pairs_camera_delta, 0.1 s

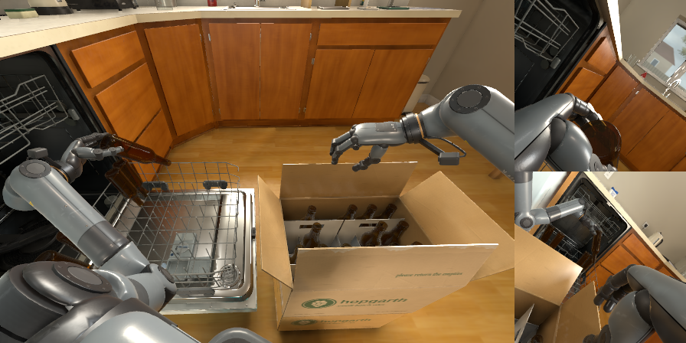R 231 -24 510, -26 58 77, -91 -42 1, 41, tips 17 17 123, 26 75 125, 6 75 124, -13 40 66. L -443 -84 608, 71 -30 64, 68 54 -49, 50, tips 16 -14 124, 26 -78 125, 6 -82 124, -14 -43 56. Base. Head 24 42. Camera 994, 0 -74 -67

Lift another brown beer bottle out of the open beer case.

R: position x=+44 y=+28 z=+26 rotation rx=+3.0 ry=+3.0 rz=-11.8 grip=+1 index index_x=+0 index_y=+0 index_z=+0 ring ring_x=+0 ring_y=+0 ring_z=+0 | L: position x=-32 y=+17 z=+29 rotation rx=-8.5 ry=-9.3 rz=-3.1 grip=-15 thumb thumb_x=+3 thumb_y=-33 thumb_z=-8 index index_x=-1 index_y=+14 index_z=-2 middle middle_x=+0 middle_y=+20 middle_z=-4 ring ring_x=+0 ring_y=+0 ring_z=+0 | base forward=+0 left=+0 turn_left=+0.0 | head pan=-0.1 tilt=+0.2
